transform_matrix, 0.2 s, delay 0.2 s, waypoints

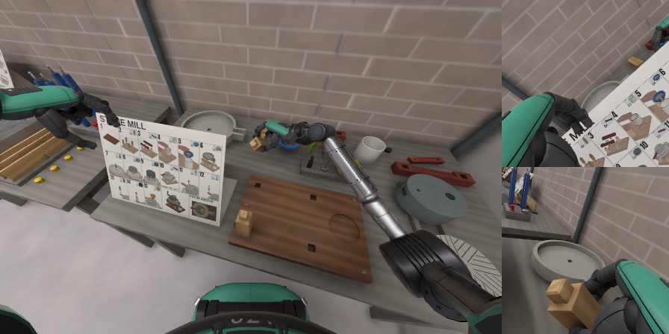R 596 -34 136, 9 49 -87, 79 49 37, 30, tips 14 24 124, 22 68 125, 6 68 125, -10 42 56, -22 41 51. L 445 336 311, 23 -11 -97, -88 41 -26, 50, tips 15 -14 124, 24 -79 126, 6 -79 126, -10 -40 66, -21 -39 59. Base. Head 0 42. Camera 146 0 550, 64 0 -77, 0 -100 0
right matrix: -0.604 0.791 0.094 0.596 0.719 0.490 0.493 -0.034 0.344 0.365 -0.865 0.136; gripper: 0.030; thumb: 0.014 0.024 0.124; index: 0.022 0.068 0.125; middle: 0.006 0.068 0.125; ring: -0.010 0.042 0.056; little: -0.022 0.041 0.051
left matrix: -0.421 -0.877 0.232 0.445 -0.907 0.407 -0.106 0.336 -0.002 -0.255 -0.967 0.311; gripper: 0.050; thumb: 0.015 -0.014 0.124; index: 0.024 -0.079 0.126; middle: 0.006 -0.079 0.126; ring: -0.010 -0.040 0.066; little: -0.021 -0.039 0.059
base: 0.000 0.000 0.000
head: -0.001 0.734

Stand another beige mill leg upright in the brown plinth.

right matrix: -0.407 0.910 0.082 0.562 0.715 0.261 0.649 -0.033 0.569 0.323 -0.757 0.143; gripper: 0.015; thumb: 0.020 0.065 0.106; index: 0.021 0.046 0.118; middle: 0.005 0.049 0.117; ring: -0.010 0.041 0.057; little: -0.021 0.041 0.051
left matrix: -0.421 -0.877 0.232 0.444 -0.907 0.407 -0.105 0.336 -0.002 -0.255 -0.967 0.311; gripper: 0.051; thumb: 0.015 -0.014 0.125
base: 0.000 -0.001 0.000
head: 0.002 0.734
